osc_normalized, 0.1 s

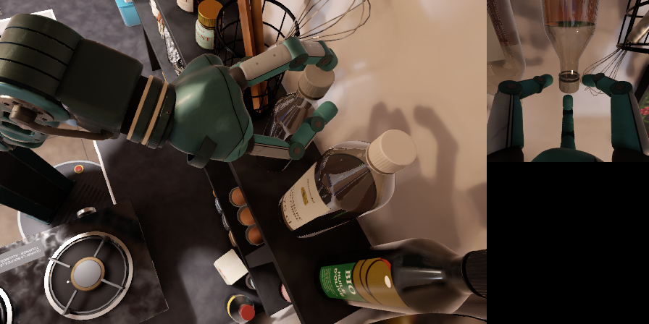R 793 115 834, 70 72 0, -62 61 50, 44, tips 0 -36 152, 30 17 152, -18 10 151. Camera 762 -108 1093, -2 38 -93, 93 35 13

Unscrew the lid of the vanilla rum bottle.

[0.001, 0.006, 0.001, -0.001, 0.000, -0.190, 0.27, 0.000, 0.008, 0.000, 0.000, 0.000, 0.000, 0.000, 0.000, 0.000]
